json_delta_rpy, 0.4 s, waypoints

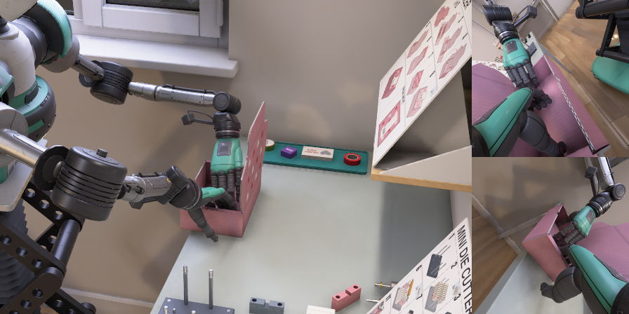R 464 -1 825, 43 -3 -90, 20 98 6, 46, tips 15 25 124, 21 85 125, 4 87 125, -12 86 122, -28 87 109. L 482 161 820, 17 0 -99, 16 99 3, 81, tips 15 3 122, 21 -93 126, 4 -92 125, -12 -92 122, -28 -94 108. Base. Camera 504 -1256 1704, 0 88 -48, 100 1 2

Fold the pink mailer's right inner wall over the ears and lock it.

{"right": {"position": {"x": 1.4, "y": 2.5, "z": -0.2}, "rotation": {"roll": -0.7, "pitch": -2.7, "yaw": 0.0}, "grip": 0.45, "thumb": {"thumb_x": 0.1, "thumb_y": 3.5, "thumb_z": 0.0}, "index": {"index_x": 0.0, "index_y": -0.2, "index_z": 0.0}, "ring": {"ring_x": 0.0, "ring_y": -1.0, "ring_z": 0.0}, "little": {"little_x": 0.1, "little_y": -0.6, "little_z": 0.5}}, "left": {"position": {"x": 0.2, "y": 3.1, "z": -6.2}, "rotation": {"roll": 1.2, "pitch": 0.0, "yaw": 0.1}, "grip": 0.93, "thumb": {"thumb_x": -2.0, "thumb_y": 7.0, "thumb_z": -2.0}, "index": {"index_x": 1.0, "index_y": -2.0, "index_z": -0.1}, "middle": {"middle_x": 0.0, "middle_y": -0.2, "middle_z": 0.0}, "ring": {"ring_x": 0.0, "ring_y": -0.2, "ring_z": 0.0}, "little": {"little_x": 0.1, "little_y": -0.1, "little_z": 0.0}}}
